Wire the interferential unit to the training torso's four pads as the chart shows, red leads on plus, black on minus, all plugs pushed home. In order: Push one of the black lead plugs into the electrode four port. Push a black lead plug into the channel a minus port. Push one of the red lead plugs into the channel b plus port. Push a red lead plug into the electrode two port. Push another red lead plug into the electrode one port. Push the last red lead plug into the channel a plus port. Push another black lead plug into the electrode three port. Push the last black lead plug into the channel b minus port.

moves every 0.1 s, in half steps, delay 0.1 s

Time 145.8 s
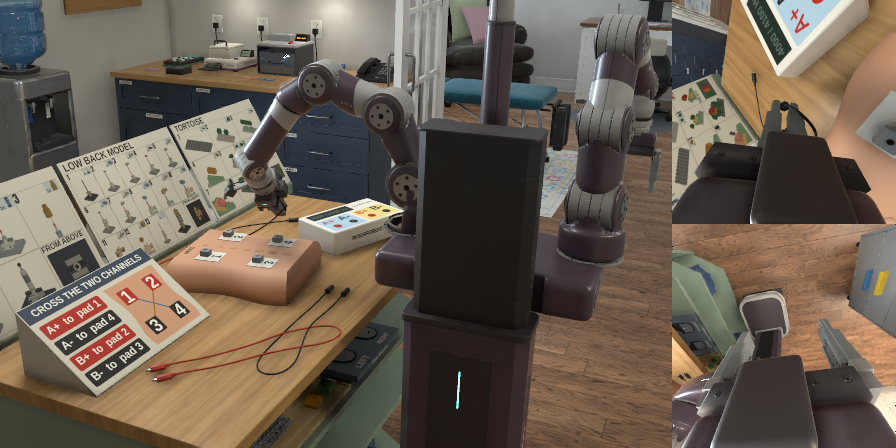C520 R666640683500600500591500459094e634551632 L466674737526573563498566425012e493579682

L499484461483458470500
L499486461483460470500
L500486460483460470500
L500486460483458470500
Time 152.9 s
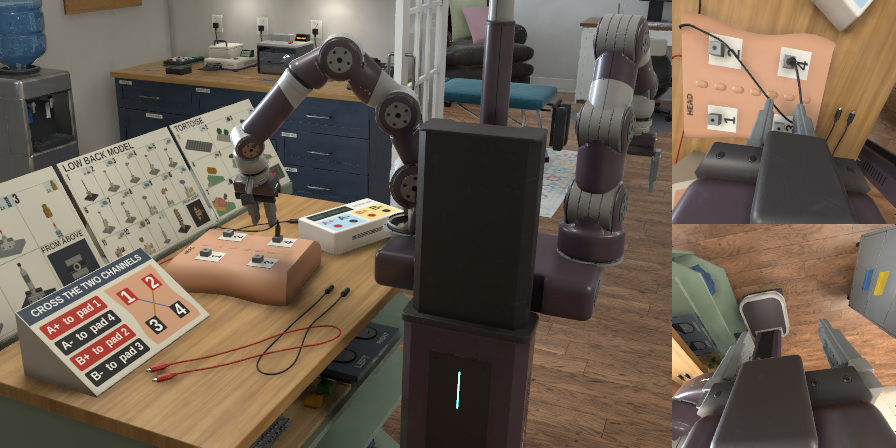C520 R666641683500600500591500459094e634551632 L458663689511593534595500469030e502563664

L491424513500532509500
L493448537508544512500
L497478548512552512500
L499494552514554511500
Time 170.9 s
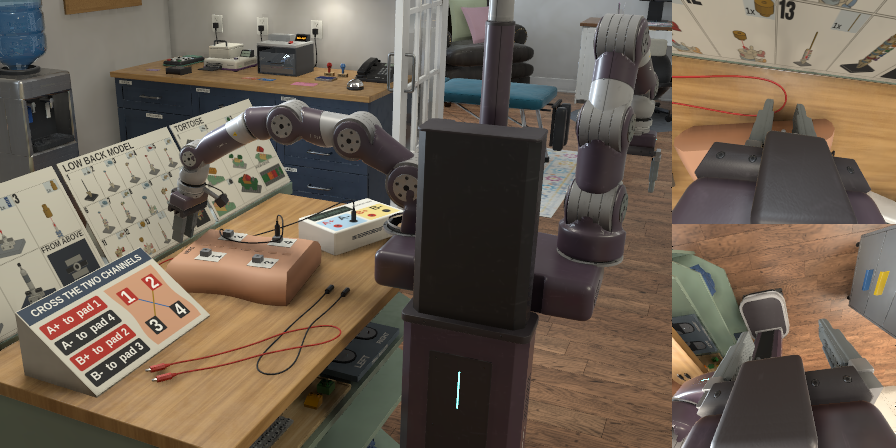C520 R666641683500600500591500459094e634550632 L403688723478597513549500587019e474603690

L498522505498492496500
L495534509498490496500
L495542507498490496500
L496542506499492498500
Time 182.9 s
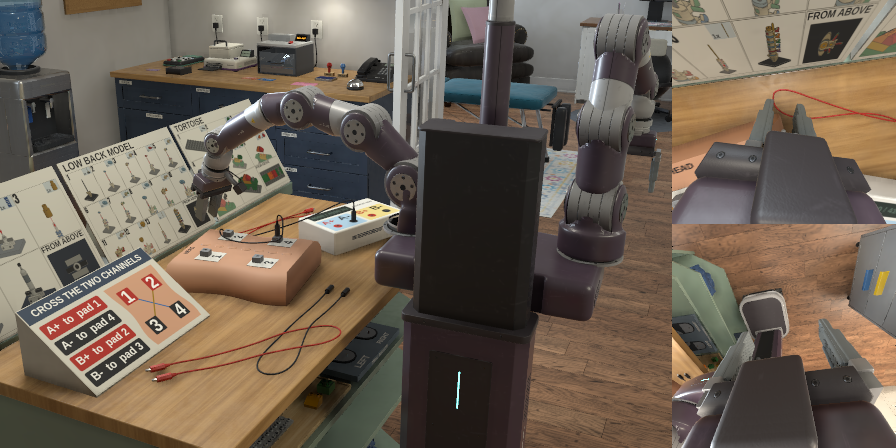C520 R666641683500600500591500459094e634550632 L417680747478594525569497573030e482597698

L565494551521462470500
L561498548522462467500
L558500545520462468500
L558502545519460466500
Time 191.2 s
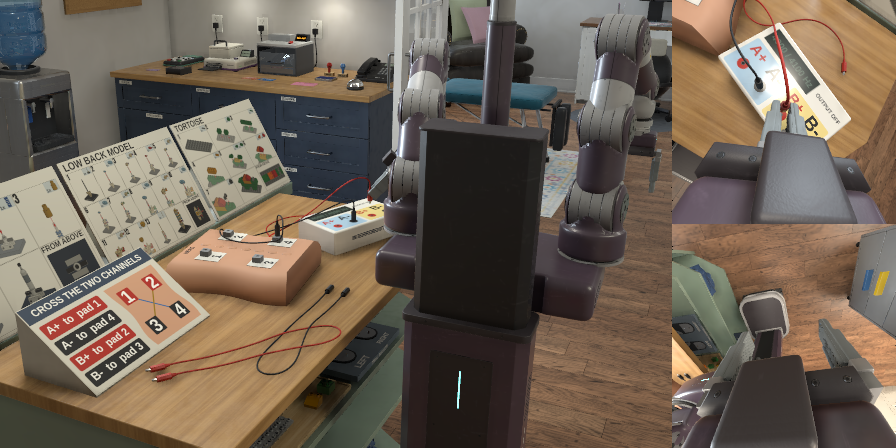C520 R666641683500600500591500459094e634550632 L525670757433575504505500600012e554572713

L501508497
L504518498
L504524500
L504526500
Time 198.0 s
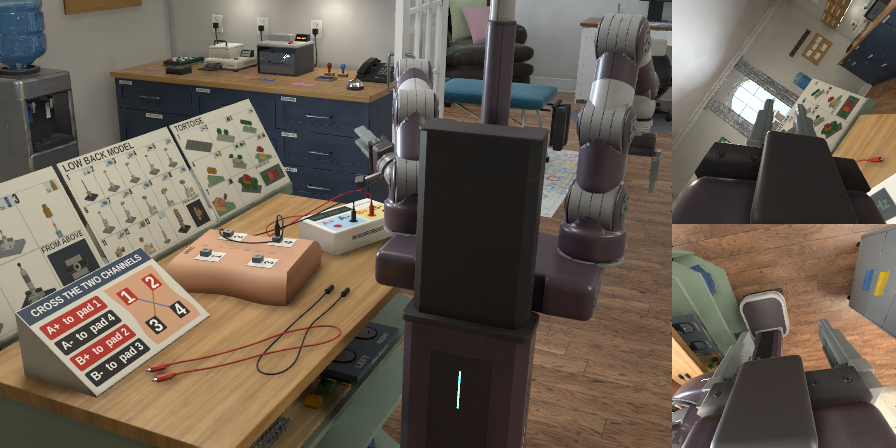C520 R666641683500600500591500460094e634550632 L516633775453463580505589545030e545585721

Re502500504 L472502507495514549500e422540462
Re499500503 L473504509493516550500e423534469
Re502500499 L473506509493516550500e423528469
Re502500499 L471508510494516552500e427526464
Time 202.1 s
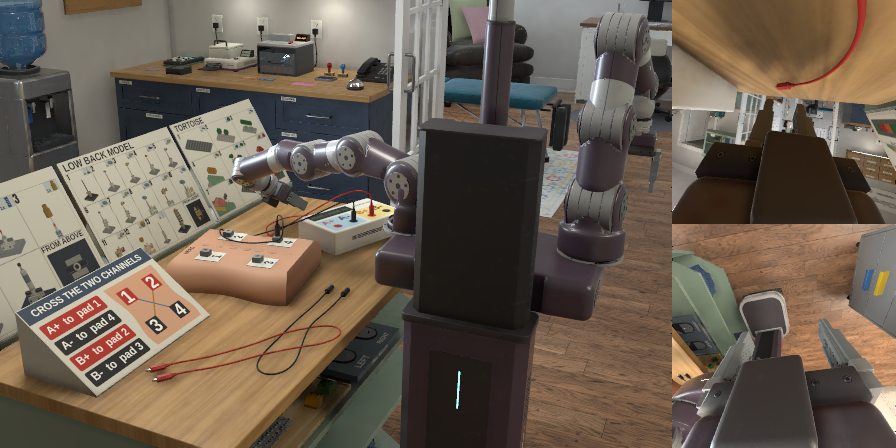C520 R666641683500600500591500459094e635550632 L477690793562558552435500576032e487633715

L541524529500508500500
L541530529500506500500
L536530525500504500500
L526526516501504502500
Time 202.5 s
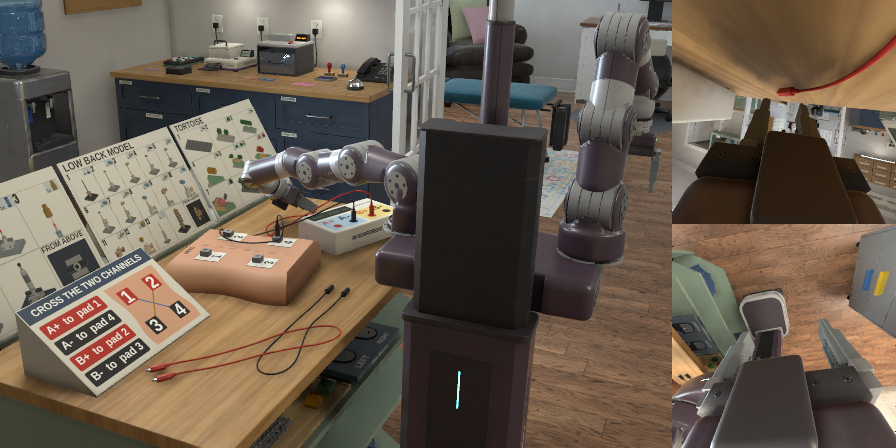C520 R666641683500600500591500459094e635550632 L485695798564559549439501579038e490641720

L514518506e511542499
L507512501e505522497
L504506498e498486501
L503502496e495470504
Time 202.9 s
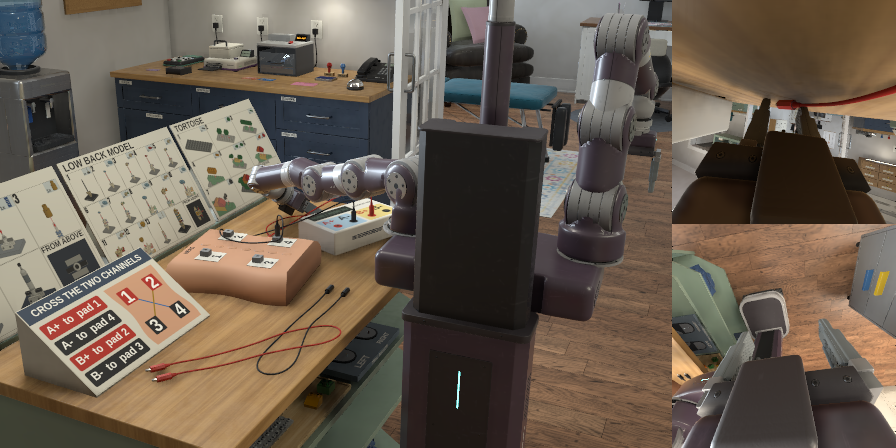C520 R666641683500600500591500460094e634550632 L488700801565559548441500580038e492649721

Re501494502 Le497480504
hold
hold
hold
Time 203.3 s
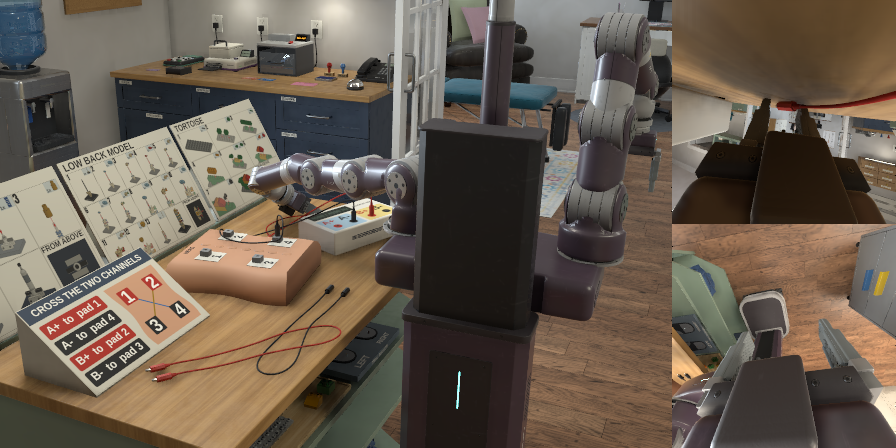C520 R666640683500600500591500459094e635550632 L488700801565559548440500580038e492644722

L503502496500500500462
hold
L500502500
hold
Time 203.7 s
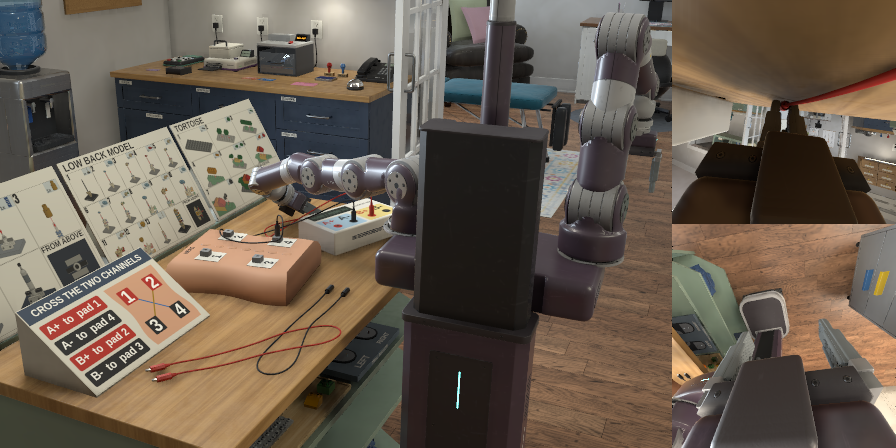C520 R666641682500600500591500459094e635550632 L489700800565559548440500580012e492644722

hold
hold
L495490494
L486476485496496497500
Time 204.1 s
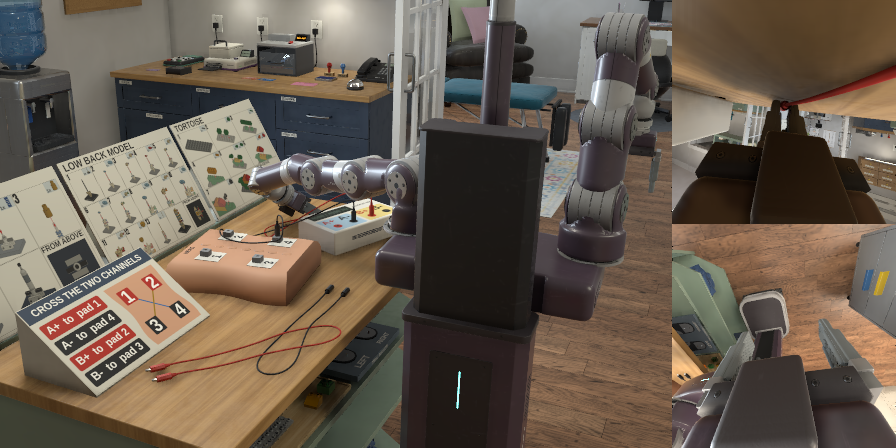C520 R666641683500600500591500459094e635550632 L489700801565559548440500580012e492645721

L475462468488486493500
L469456450477478489500
L467456441470470484500
L466464443465464479500
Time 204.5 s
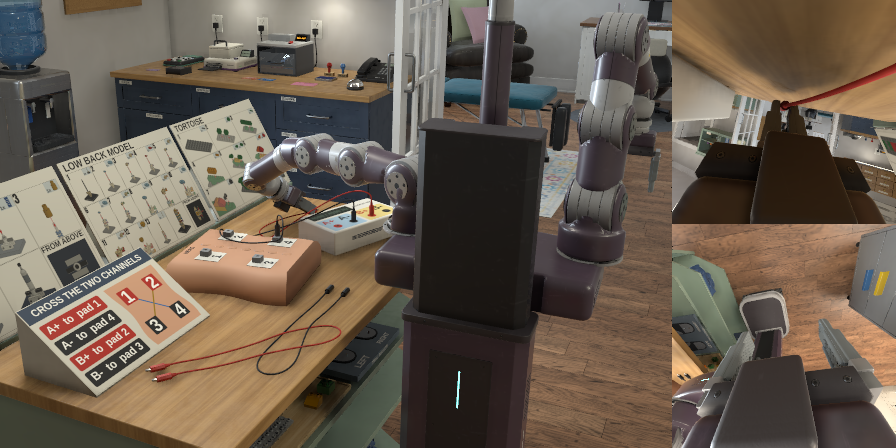C520 R666641683500600500591500460094e635550632 L484694795563560549433510574012e488628720

L465470446464462477500
L466472448464460477500
L468472449464460477500
L469474450464460477500
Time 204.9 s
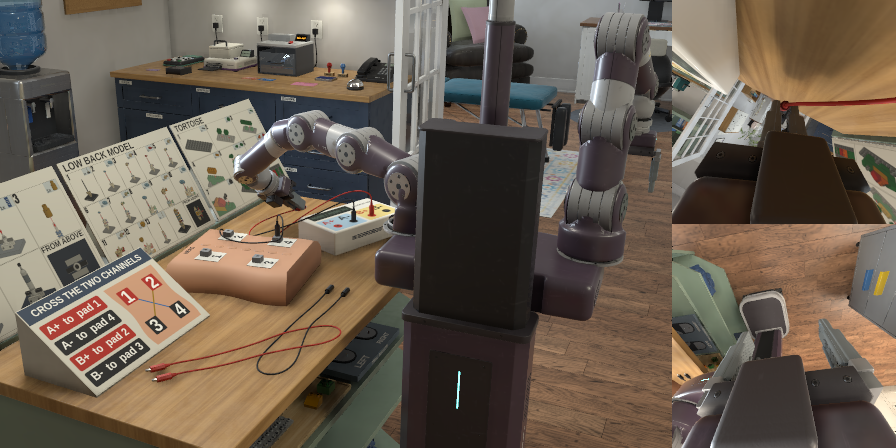C520 R666641683500600500591500459094e635550632 L476688784559563551420537546012e484613714

L467476451466460476500
L467478451466458476500
L468480453468458475500
L471480454468458475500
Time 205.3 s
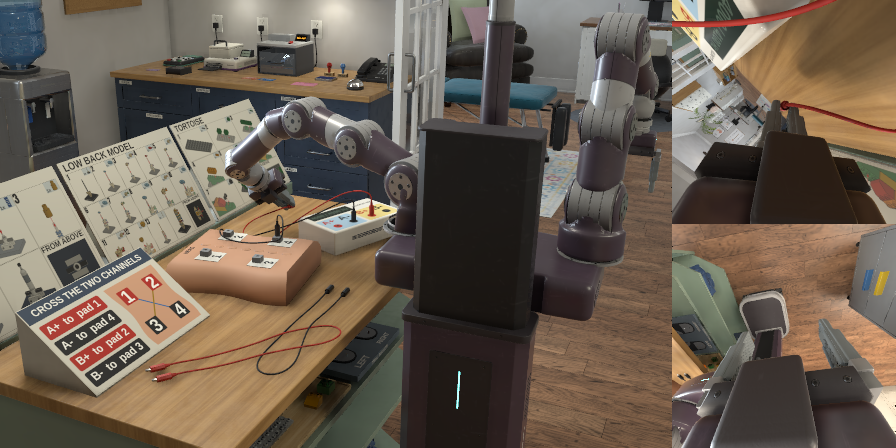C520 R666641683500600500591500459094e635550632 L469683774554566552419558509012e482604707

L470480452468458475500
L470480452469458477500
L471482454471458476500
L471482454471458476500
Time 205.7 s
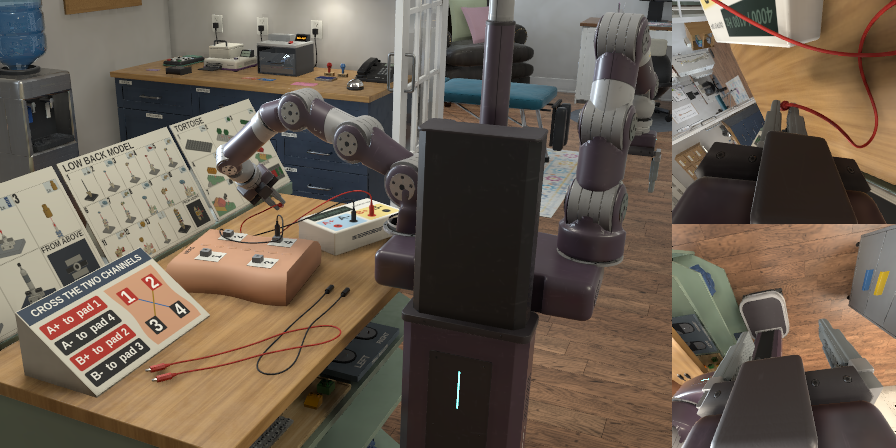C520 R666641683500600500591500459094e635550632 L462679764549570553434569470012e480598701

L473482453473458476500
L473482453473456476500
L473482453473456476500
L474482455473456476500
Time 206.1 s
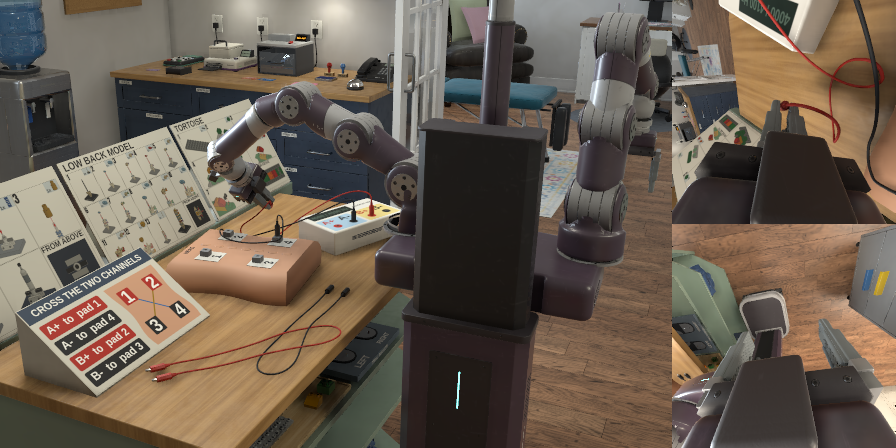C520 R666641683500600500591500459094e635550632 L456676754545572553462569438012e479594695

L474484455473456476500
L473484453474456475500
L474484455474456475500
L473484453474456475500
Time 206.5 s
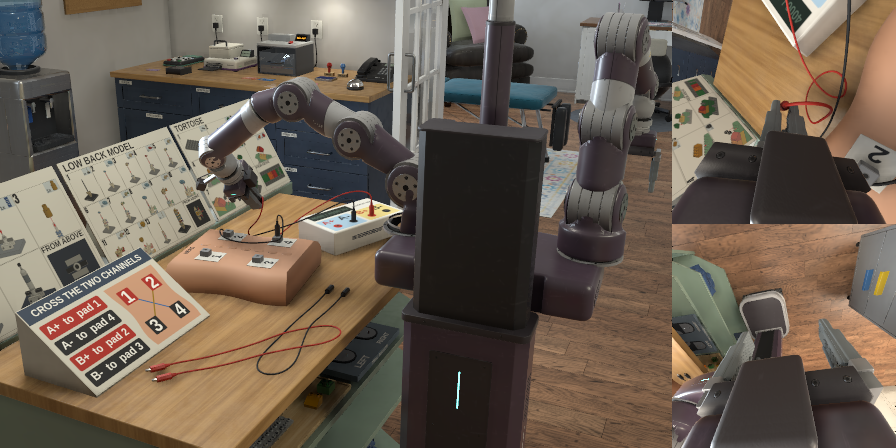C520 R666641683500600500591500459094e635550632 L449672745541575552498558418012e478590689

L475484452475456476500
L475484454477454476500
L475486454477454476500
L475486452477454476500
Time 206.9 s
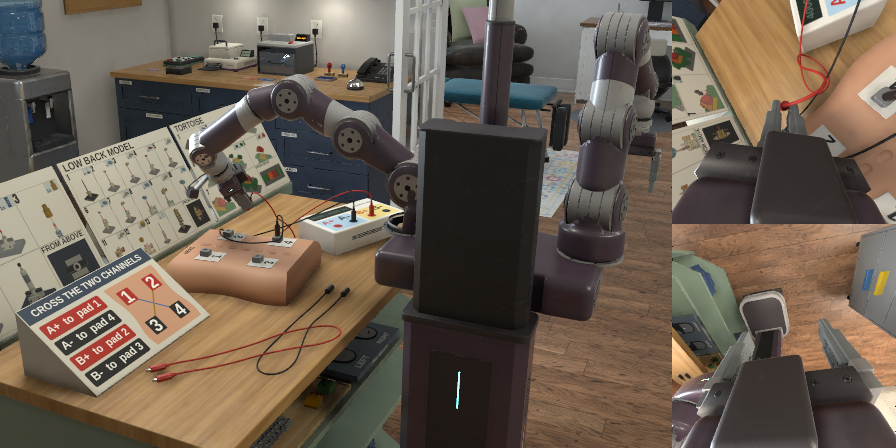C520 R666641683500600500591500459094e635550632 L443669735537577551536539415012e477588684

L475486452477454476500
L475486452477454476500
L476488456480458477500
L479492461484464481500
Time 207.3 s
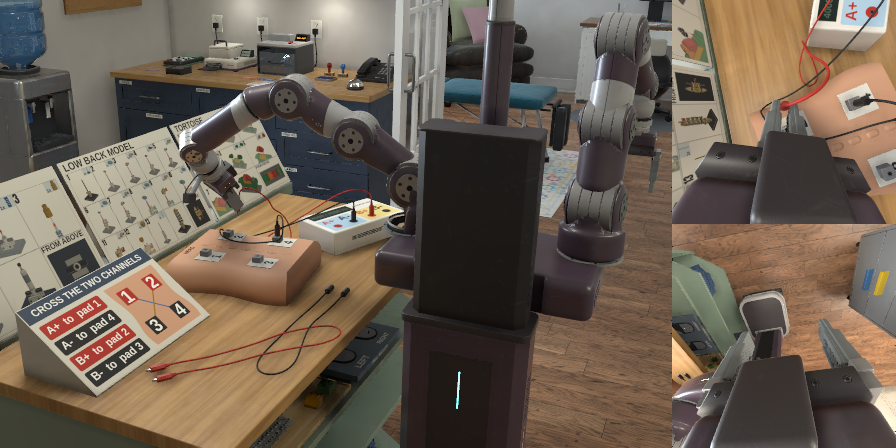C520 R666640683500600500591500459094e635550632 L437667725534580550569515429012e476587679

L483496470489474486500
L488498475491482491500
L493500486
hold
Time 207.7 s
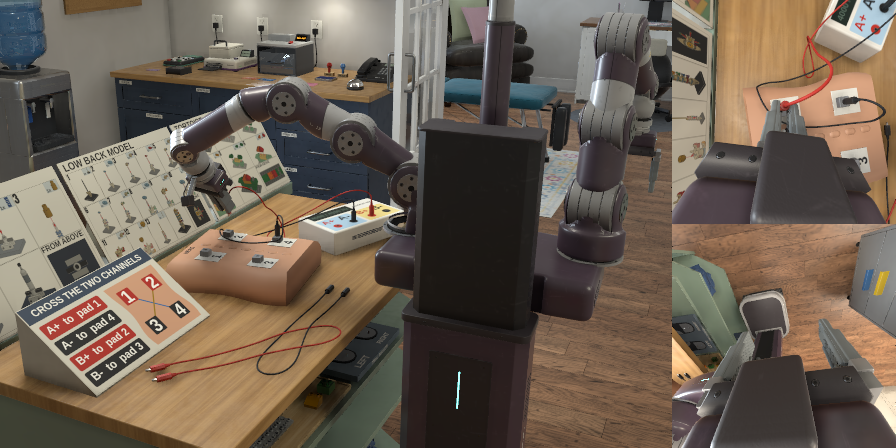C520 R666640683500600500591500459094e635550632 L433666718532581549583500444012e475588675

L502500499500500500500
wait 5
L503498501
hold
L503498501
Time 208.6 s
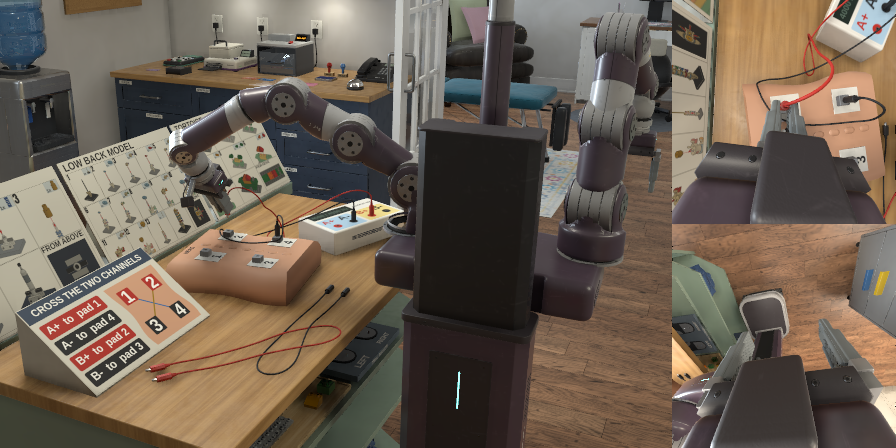C520 R666640683500600500591500459094e635550632 L433666718532581549584500445012e475588675

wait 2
L503508501
L503518501
L501526502500498500500
L501526502
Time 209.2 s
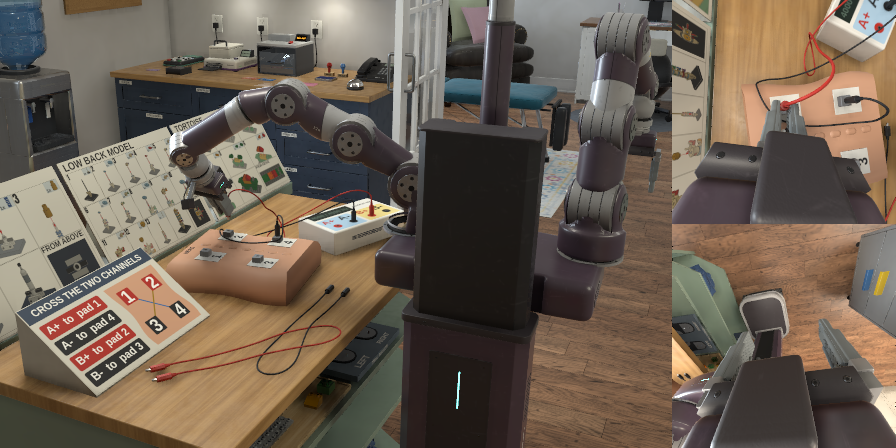C520 R666641683500600500591500459094e635550632 L433668718532581549584500445012e474589675

L503522501
L502516499
L502512499
L502510499
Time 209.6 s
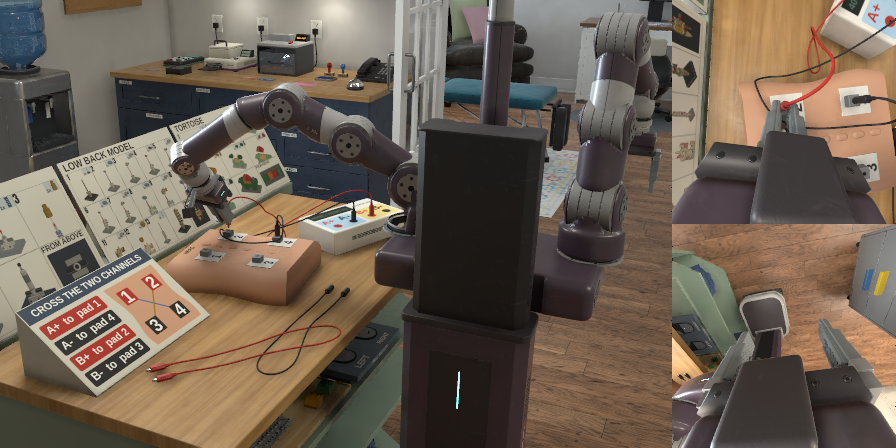C520 R666640683500600500591500460094e635550632 L433674718532581549584500446012e473592676

L502508499
L502508499
hold
hold
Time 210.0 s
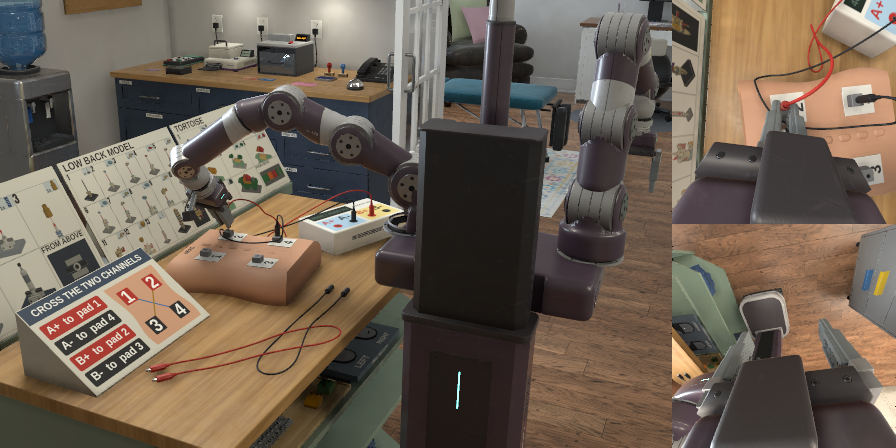C520 R666641682500600500591500459094e635550632 L433675718532581550584500446012e472593676

hold
hold
hold
hold
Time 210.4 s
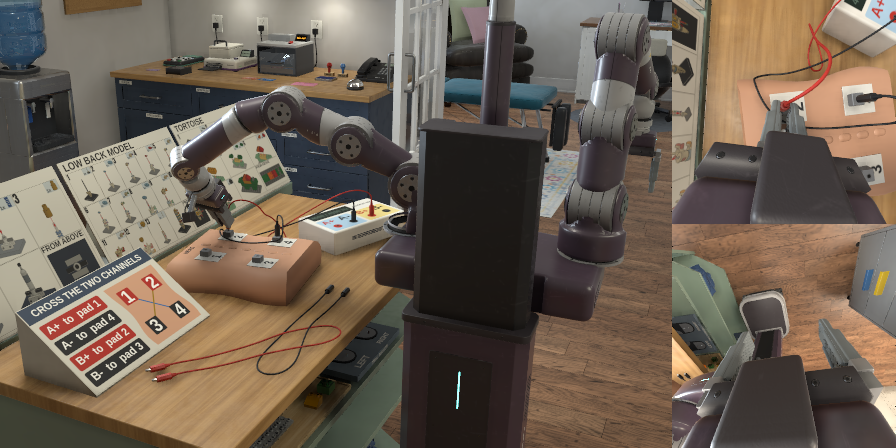C520 R666641682500600500591500460094e635550632 L433676718532581549584500446012e472593676

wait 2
L501510502
L501518502
L503522501
L503524501
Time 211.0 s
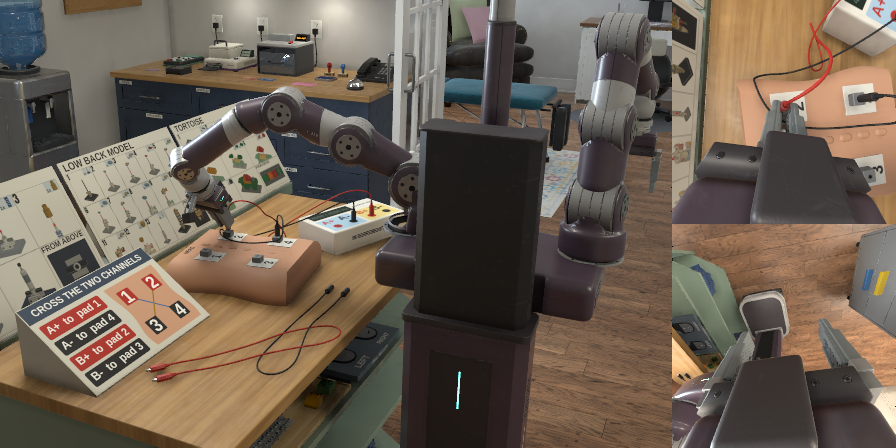C520 R666641682500600500591500460094e635550632 L433676718532581550584500446012e472594676

L503518501
hold
hold
L503506501
